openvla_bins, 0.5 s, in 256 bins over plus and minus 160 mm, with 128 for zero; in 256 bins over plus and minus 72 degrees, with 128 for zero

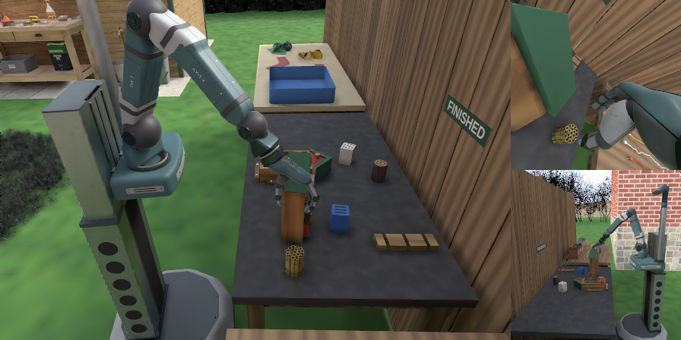R 103 90 883, -1 91 42, 96 12 -25, 58, tips 15 10 124, 21 83 126, 4 83 125. Base. Camera 1599, -3 -83 -55

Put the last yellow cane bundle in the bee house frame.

132 192 137 126 129 130 154 128 128 128 128 128 128 128 128 128 128 128 128
